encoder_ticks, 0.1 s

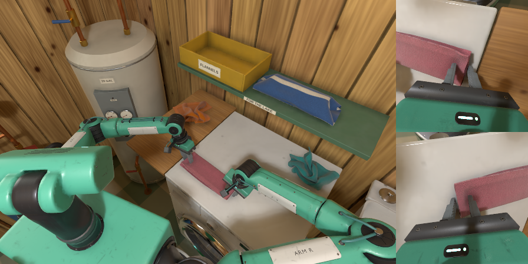R joints 106 59 -122 127 -93 56 -98, 463 -226 18, 7 24 -97, 27 93 25, 29. L joints 69 26 -75 101 80 -87 56, 537 12 18, -7 -24 -97, 28 93 -25, 29. Torso joints 588. Base. Camera 11 -306 899, 59 29 -75, 41 -91 -3
3253,2720,655,3488,994,2683,927,29,2834,2340,1193,3201,2962,1062,2681,29,588,0,0,2048

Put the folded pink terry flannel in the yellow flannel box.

3251,2715,656,3486,994,2680,931,25,2830,2340,1194,3205,2958,1070,2682,25,588,0,0,2048
